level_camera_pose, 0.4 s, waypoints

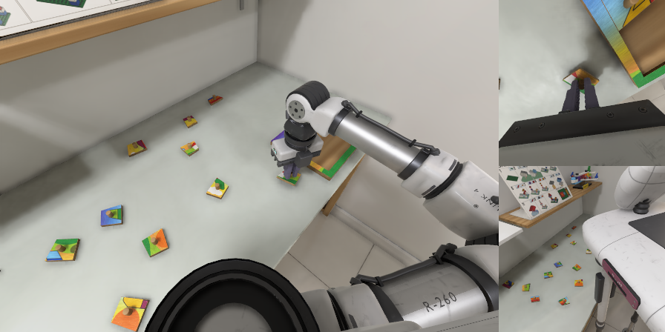R 112 471 360, 0 100 0, 94 0 34, 11. Base. Camera 507, 0 77 63, 100 0 0
R528618340500600500594500534011 B500500500

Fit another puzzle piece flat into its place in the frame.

R536609346500600500587500549000
